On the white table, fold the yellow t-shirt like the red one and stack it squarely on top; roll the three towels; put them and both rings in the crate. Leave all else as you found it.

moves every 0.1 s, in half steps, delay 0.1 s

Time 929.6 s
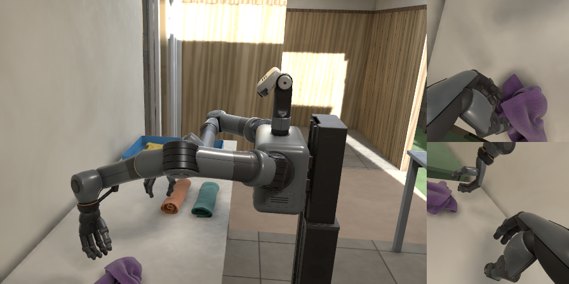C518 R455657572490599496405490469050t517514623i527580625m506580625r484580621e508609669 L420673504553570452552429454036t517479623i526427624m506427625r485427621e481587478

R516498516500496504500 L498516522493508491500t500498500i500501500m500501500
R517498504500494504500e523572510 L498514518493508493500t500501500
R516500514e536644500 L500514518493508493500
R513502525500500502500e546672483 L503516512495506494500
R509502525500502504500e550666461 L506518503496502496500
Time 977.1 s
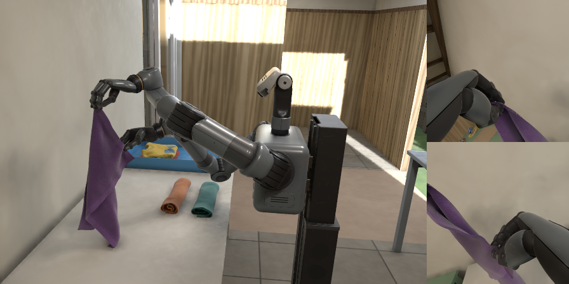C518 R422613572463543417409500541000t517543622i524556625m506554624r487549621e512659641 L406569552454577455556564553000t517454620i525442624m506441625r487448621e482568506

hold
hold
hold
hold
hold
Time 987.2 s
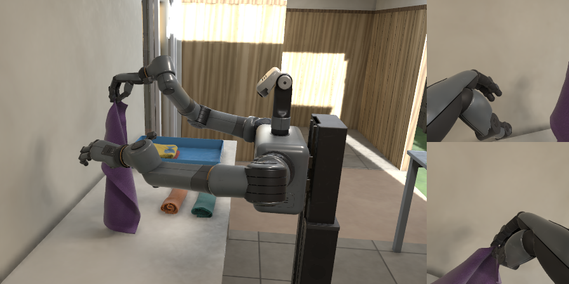C518 R412571586456589511413455521000t517543621i524556625m506554624r487549621e488596639 L417604518465564568589545504055t516489624i527418625m506417624r484417621e532585438

R500496502 L499514486524492483500
R500496502 L501512490521492488500
R500496502500500498500 L501512490517492490500i500499500m500499500r500499500
L499512492515494490500e498510496
R502496500500502500500 L499510494513494493500e498510496
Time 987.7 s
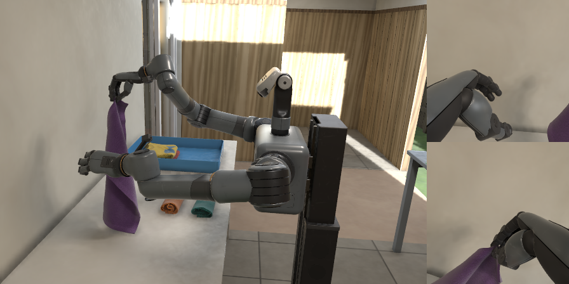C518 R412570586457589511413455522000t517543621i524556625m506554624r487549621e488596638 L417607515467554577594529520057t516490624i527417625m506417624r484416621e533586438

L501512492511494493500e500510496
L501506494511496493500e504510496
L501506494511496493500
R500496502498502500500 L501508494515496492500t500501500i500499500r500499500
L501512492519492488500
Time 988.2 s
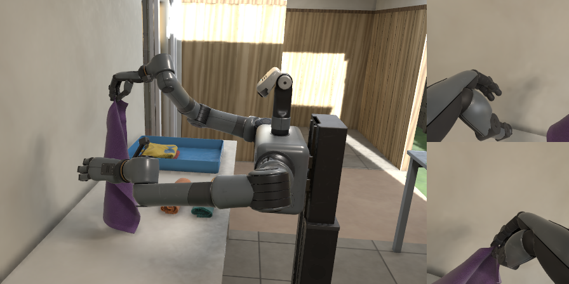C518 R413570586457589512414455523000t517543621i524556625m506554624r487549621e488595638 L417609513467548581594520527058t516490624i527416625m506416624r484416621e534588437

R500496500500502498500 L500520484524490483500t500502500m500499500
R502496500 L500516484527490485500
R502494502500502500500 L501516486523490488500
L501508494511494493500
hold
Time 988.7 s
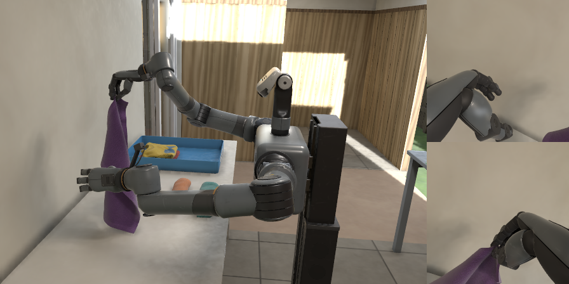C518 R413569586458590512414456525000t517543621i524556625m506554624r487549621e488594637 L417613510465535587593502537060t516492624i527415625m506415624r484415621e536593436

hold
R500500500 L500500500
hold
hold
hold
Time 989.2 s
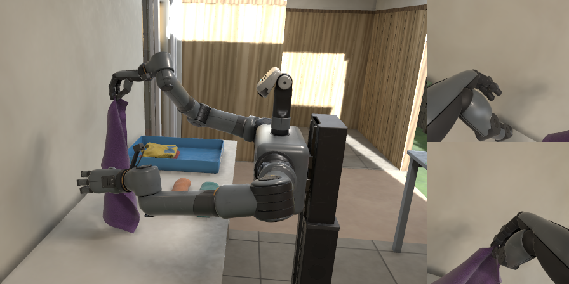C518 R412569586458590512414456525000t517543621i524556625m506554624r487549621e488594637 L417613510465534587593500537060t516492624i527415625m506415624r484415621e536593436

hold
hold
hold
hold
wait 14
R506498501500486502500 L500500502502502500500t501500500
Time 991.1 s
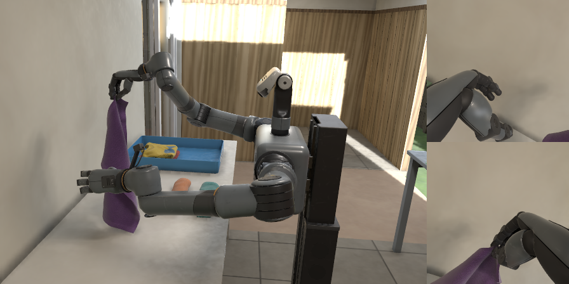C518 R412569586458590512414456525000t517543621i524556625m506554624r487549621e488594637 L417613510465534587593500537060t516492624i527415625m506415624r484415621e536593436

R510496503498472504500 L498500504502506500500
R513494505498466504500 L497498506502508500500t500499500
R513492505498466504500 L497498508502506500500t500500499
R513492505498466504500 L499500506502506502500t500496500i500502500m500501500
R512494503499468506500 L498502504504506502500t500499500i500499500m500500501r500501500
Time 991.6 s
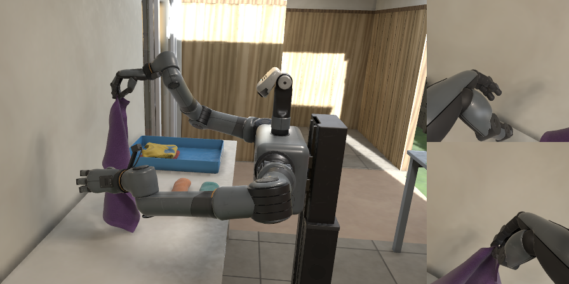C518 R415568586454589501412454505000t517543621i524556625m506554624r487549621e490599643 L417613511469533589594500533060t517491624i527415625m506415624r484415621e534594436

R510494501499468506500 L498502504504506500500i500501500m500501500
R510494503498466504500 L496500504502506500500
R511494505498466504500 L496498504502508502500e494500501
R511494505498466504500 L499500506502508502500t500499500
R512494503498466504500 L499502506502506500500t499500500
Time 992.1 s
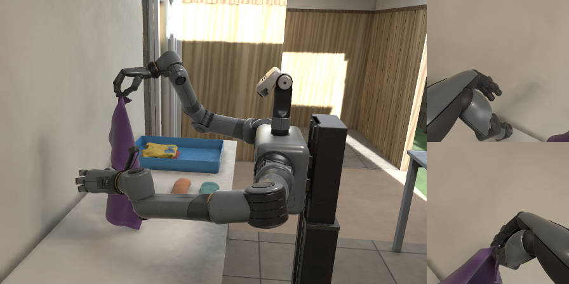C518 R417566587452586485416450479000t516543621i524556625m506554624r487549621e493605650 L416613512474530592596500527057t517490624i527416625m506416624r484416621e532596436

R512494503498466504500 L496500504502506500500t500499500r500501500
R510496503498466504500 L496500504502506502500t500501500
R508496503498468504500m500490495 L496500504502506502500t500499500
R508494503498468504500e507510509 L498500504502506500500t500499500i500501500m500501500
R510494503499466506500 L498500504502506500500i500500499m500500501
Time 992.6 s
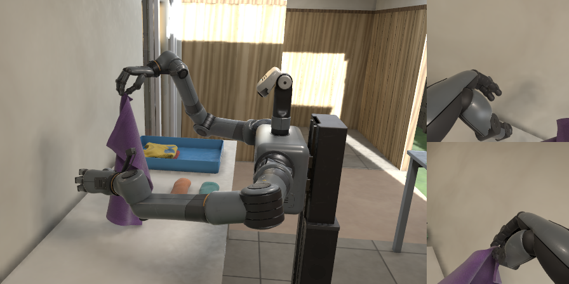C518 R420565587455584470429446455000t516543621i524555624m506554624r487549621e495610653 L415613514480528594598500521057t517490624i527417625m506416624r484417621e530597436

R510494503499466506500 L499500506502506502500i500501500m500501500
R508494503496466504500 L497500506504508502500
R508496501496468502500 L496500504502508500500
R510500501496468500500 L496500504502508500500
R510500501496468500500 L499498506502510500500
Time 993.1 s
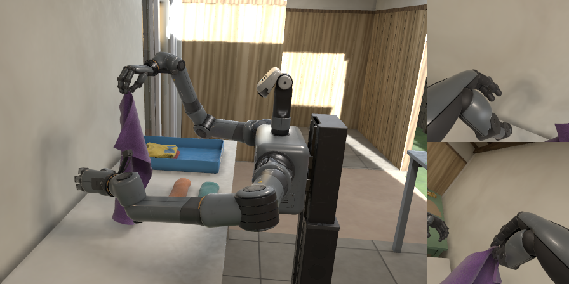C518 R423563587463581455449442437000t516543621i524555624m506554624r487549621e495611653 L415613515486526596599500514055t517489624i527417625m506417624r484417621e527599436

R510500503494468501500 L499500506502510500500
R510500501494468501500 L497500506502508500500
R508500501496470500500 L497502506500508500500
R508500499496470500500 L497500508500510500500
R510500499496468500500 L499498506502510500500
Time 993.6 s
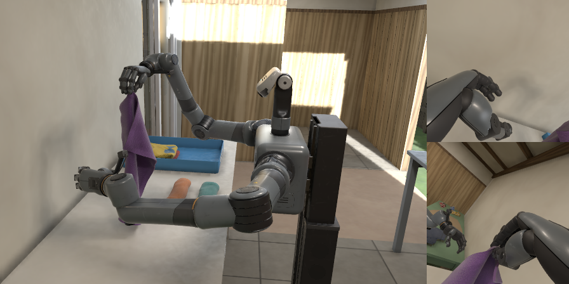C518 R426564587478579443469439427000t516543621i524555624m506554624r487549621e492611649 L414613517494524597600500506055t517489624i527418625m506417624r484417621e524600437

R510500501496468500500 L499500506502510500500
R510498501496470500500 L497500508502508500500
R508500499494470501500 L497500508502508500500
R508500499494468501500 L499500508500510500500
R508500499496468500500 L497500506500510500500
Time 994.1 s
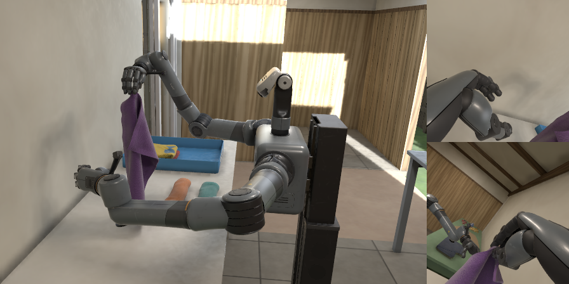C518 R429564586495576435491435424000t516543621i524554624m506554624r487549621e489608643 L414613519503523597600500497055t517489624i527418625m506417624r484417621e520603438

R510500499496468500500 L497500506502510500500
R510500499496470500500 L499500506502508500500
R508500499496470500500 L499500506502508500500
R508498499496470500500 L499498508502510500500
R508498499496470500500 L497500506500510500500
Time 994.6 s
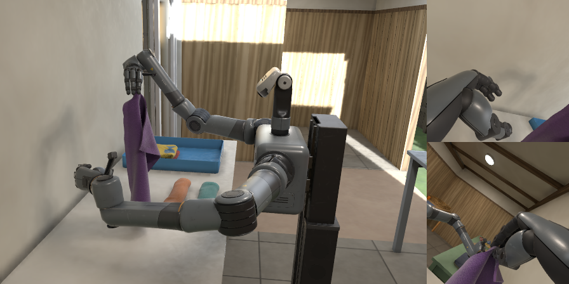C518 R432564586514573433513432428000t515543621i524554624m506554624r487549621e487600636 L414613521511522597599500488055t517489624i527418625m506417624r484417621e516605440

R506500499496476500500 L497500506500506500500
R506500497498482500500 L498498504502504500500
R511502487502482500500e509454489 L500500502502504500500
R510504485502482500500e517432494 L500500502500504502500
R502498504498492500500e522430498 L500500502
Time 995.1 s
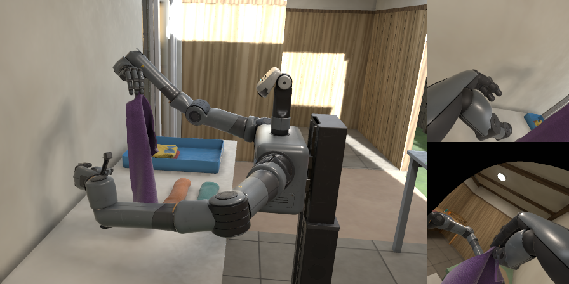C518 R434564585529572437528430434000t515543621i524554624m506554624r487549621e487588630 L413613522517521596598500482055t517489624i527418625m506417624r484417621e512606441

R499494514496500500500e514458501 L500500502500502500500
hold
R500500504
hold
hold
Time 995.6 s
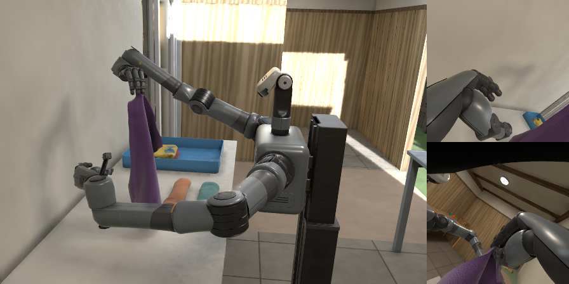C518 R435564586531571436531429436000t515543621i524554624m506554624r487549621e490579630 L413613523519521596598500481055t517489624i527418625m506417624r484417621e512607442

hold
hold
hold
R500500500
R500502500
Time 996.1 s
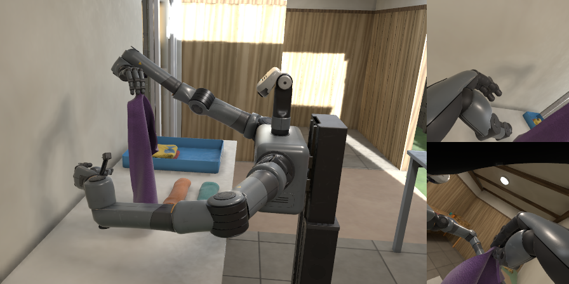C518 R435564586531571437531429436000t515543621i524554624m506554624r487549621e490579630 L413613523519521596598500481055t517489624i527418625m506417624r484417621e512606442

R500506500
R500508500
R500510500
R502510502e494528515
R502510502
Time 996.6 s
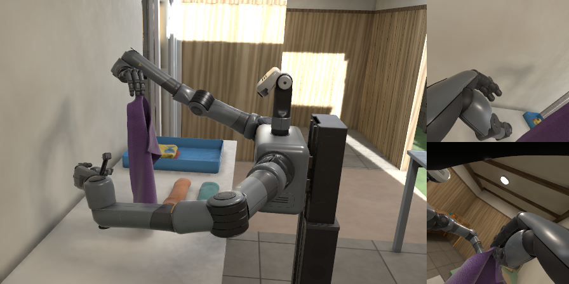C518 R434565586531571437531430436000t515543621i524554624m506554624r487549621e490581631 L413613523519521596598500481055t517489624i527418625m506417624r484417621e512606442

R500510500
R500510500
R502510500
R502508500
R500510500
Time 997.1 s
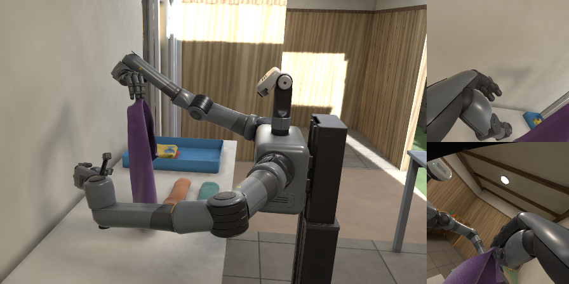C518 R434568586531571437531429436000t515543621i524554624m506554624r487549621e489586634 L413613523519521596598500481055t517489624i527418625m506417624r484417621e512606442

R500510500
R500510500
R500508500
R502510502
R502510502
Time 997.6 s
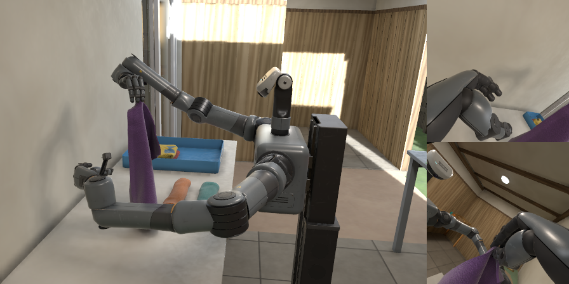C518 R434571586531571437531429436000t515543621i524554624m506554624r487549621e488589635 L413613523519521596598500481055t517489624i527418625m506417624r484417621e512606442

R500508502
hold
hold
hold
hold
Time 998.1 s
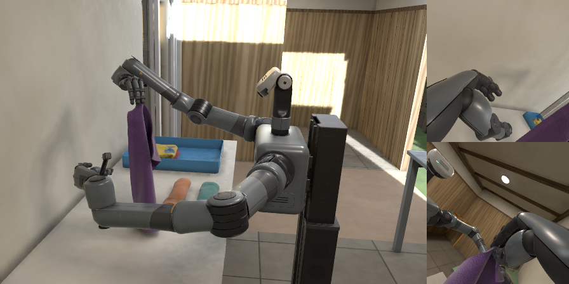C518 R434573586531571437531429436000t515543621i524554624m506554624r487549621e488591637 L413613523519521596598500481055t517489624i527418625m506417624r484417621e512606442

hold
hold
hold
hold
hold
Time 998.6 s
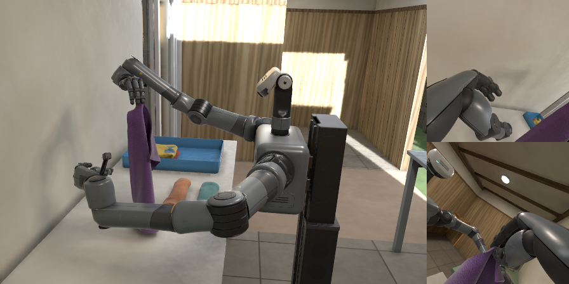C518 R434573586531571437531429436000t515543621i524554624m506554624r487549621e488591636 L413613523519521596598500481055t517489624i527418625m506417624r484417621e512606442

hold
hold
hold
hold
hold
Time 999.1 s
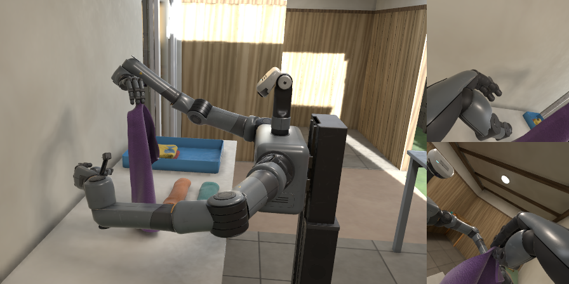C518 R434573586531571437531429436000t515543621i524554624m506554624r487549621e488591636 L413613523519521596598500481055t517489624i527418625m506417624r484417621e512606442

hold
hold
hold
hold
hold
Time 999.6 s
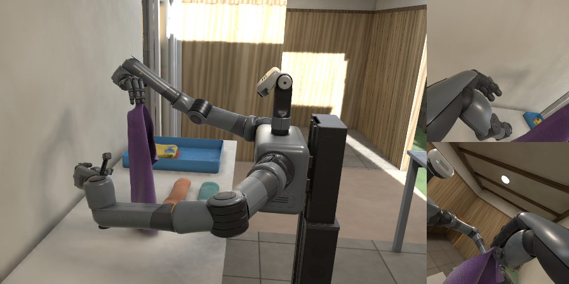C518 R434573586531571437531429436000t515543621i524554624m506554624r487549621e488591636 L413613523519521596598500481055t517489624i527418625m506417624r484417621e512606442

hold
hold
hold
hold
hold
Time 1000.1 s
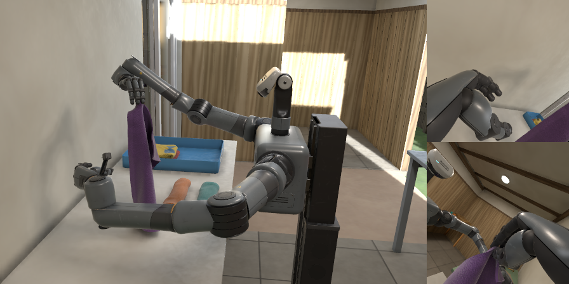C518 R434573586531571437531429436000t515543621i524554624m506554624r487549621e488591636 L413613523519521596598500481055t517489624i527418625m506417624r484417621e512606442

hold
hold
hold
hold
hold
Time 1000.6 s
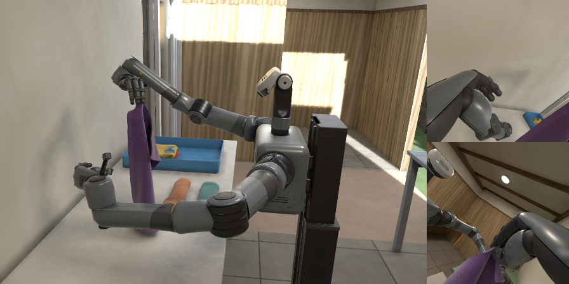C518 R434573586531571437531429436000t515543621i524554624m506554624r487549621e488591636 L413613523519521596598500481055t517489624i527418625m506417624r484417621e512606442

hold
hold
hold
hold
hold
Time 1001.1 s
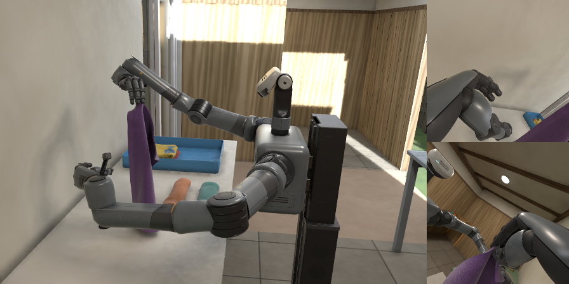C518 R434573586531571437531429436000t515543621i524554624m506554624r487549621e488591636 L413613523519521596598500481055t517489624i527418625m506417624r484417621e512606442

hold
hold
hold
hold
hold
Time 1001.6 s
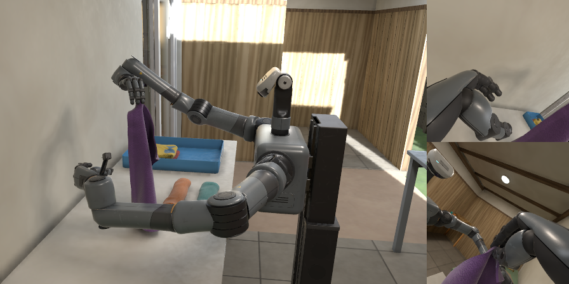C518 R434573586531571437531429436000t515543621i524554624m506554624r487549621e488591636 L413613523519521596598500481055t517489624i527418625m506417624r484417621e512606442

hold
hold
hold
hold
hold
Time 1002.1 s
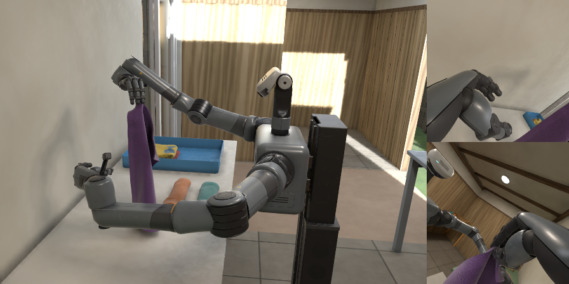C518 R434573586531571437531429436000t515543621i524554624m506554624r487549621e488591636 L413613523519521596598500481055t517489624i527418625m506417624r484417621e512606442

hold
hold
hold
hold
hold
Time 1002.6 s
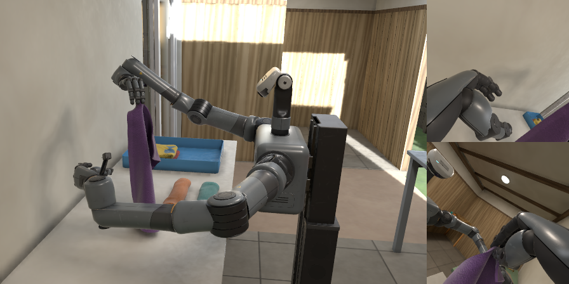C518 R434573586531571437531429436000t515543621i524554624m506554624r487549621e488591636 L413613523519521596598500481055t517489624i527418625m506417624r484417621e512606442

hold
hold
L500498500
L500488502502498502500
L499470506507496507500e508490495
L499448510511492513500e510486495
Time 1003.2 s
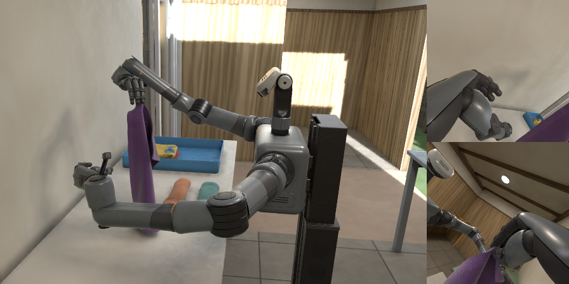C518 R434573586531571437531429436000t515543621i524554624m506554624r487549621e488591636 L413612523518520596598501481055t517489624i527418625m506417624r484417621e512606442

R502498500 L499426514514488517500e512488495
L502410518516484516500e514486495
L506402519518482516500e515482494
L512406523515480512500e519484492
L521420528511480507500e521484492
